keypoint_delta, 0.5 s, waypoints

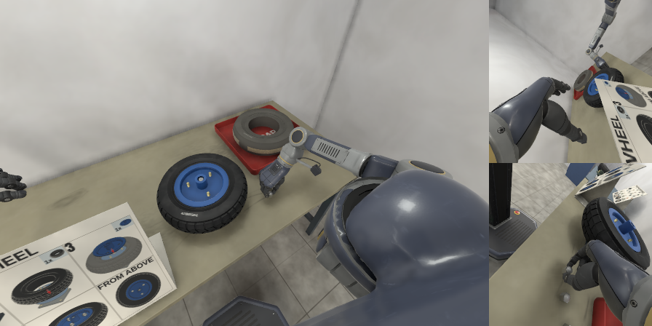R 100 614 400, 0 100 0, -85 0 -53, 3, tips 16 35 124, 16 62 125, 7 44 70, -10 40 62, -21 40 56. L -449 313 162, 25 86 45, -74 47 -48, 96, tips 15 12 123, 21 -105 125, 4 -106 125, -13 -107 122, -29 -105 102. Base. Camera 1455, 0 74 67, 100 0 0

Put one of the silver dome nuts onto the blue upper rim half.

R488379497497499497505499502t501511497i501488496m500500495r500501496l500501497 L500500500t500500500i500499500r500501500l500499500 B500500500
